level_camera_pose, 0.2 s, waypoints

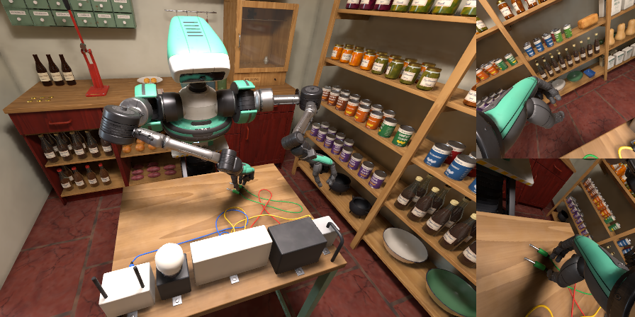R 39 605 667, 9 100 0, 46 -4 88, 23, tips 15 27 124, 24 66 126, 6 66 125, -10 40 66, -21 39 59. L 365 550 638, 25 94 -25, -95 19 -24, 23, tips 15 -27 125, 24 -66 126, 6 -66 125, -10 -40 66, -21 -39 59. Base. Camera 658, 3 58 81, 100 -5 0
R510651417509600500546496588023t500500500i500500500m500500500r500500500l500500500 L591638409525594475405519476023t500500500i500500500m500500500r500500500l500500500 B500500500

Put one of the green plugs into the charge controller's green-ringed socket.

R509657417501600507552493585024r500500499l501500499 Ll501500500
